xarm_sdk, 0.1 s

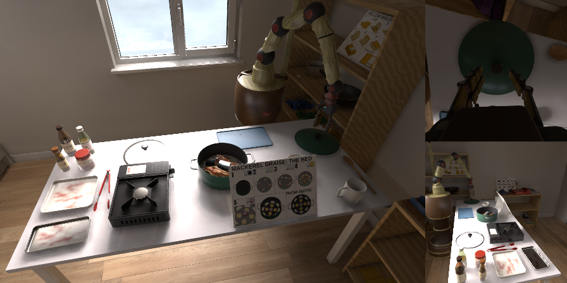R 504 247 123, 1 0 -100, 97 26 1, 65. Base. Camera 1599 -663 1022, -76 14 -63, 19 98 -1
arm.set_servo_cartesian([503.7, 247.4, 122.8, 179.7, 0.2, 105.0])
arm.set_gripper_position(421)
base.move(0.0, 0.0, 0.0)

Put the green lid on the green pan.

arm.set_servo_cartesian([504.1, 246.1, 111.1, 179.7, 0.2, 105.0])
